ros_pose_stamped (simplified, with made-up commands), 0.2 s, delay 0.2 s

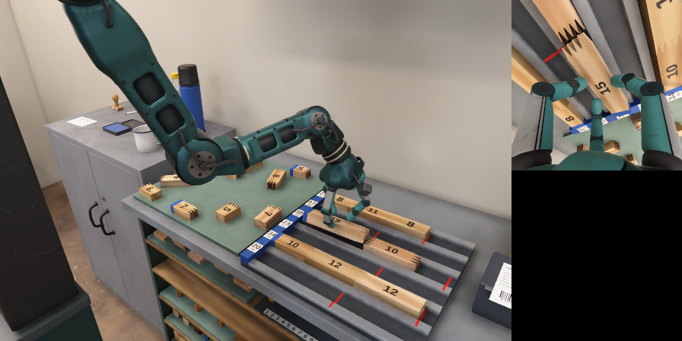R 482 -196 65, -1 1 -100, -52 85 1, 39, tips 0 -26 151, 28 16 152, -22 12 150. Base. Camera -180 -561 579, 64 61 -46, 67 -74 -5
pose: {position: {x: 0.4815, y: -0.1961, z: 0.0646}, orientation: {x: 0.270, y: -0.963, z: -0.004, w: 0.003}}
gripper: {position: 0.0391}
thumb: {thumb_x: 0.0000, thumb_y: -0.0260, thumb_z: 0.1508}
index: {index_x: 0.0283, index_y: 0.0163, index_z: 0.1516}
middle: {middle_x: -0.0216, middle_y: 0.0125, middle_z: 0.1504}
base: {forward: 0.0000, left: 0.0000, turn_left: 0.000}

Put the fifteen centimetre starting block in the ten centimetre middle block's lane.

pose: {position: {x: 0.4816, y: -0.1952, z: 0.0626}, orientation: {x: 0.248, y: -0.966, z: 0.024, w: -0.067}}
gripper: {position: 0.0245}
thumb: {thumb_x: 0.0000, thumb_y: -0.0224, thumb_z: 0.1496}
index: {index_x: 0.0161, index_y: 0.0088, index_z: 0.1477}
middle: {middle_x: -0.0157, middle_y: 0.0095, middle_z: 0.1481}
base: {forward: -0.0001, left: 0.0000, turn_left: 0.000}
